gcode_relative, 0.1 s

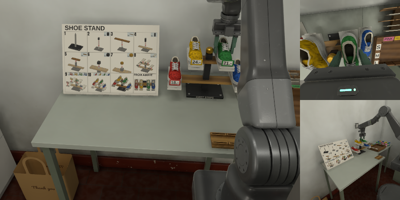R 688 -17 202, 0 0 -100, -3 -100 0, 55. Base. Camera -324 223 687, 80 5 -60, 6 -100 0

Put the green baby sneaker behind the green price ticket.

G91 G1 X0.3 Y-0.5 Z2.1
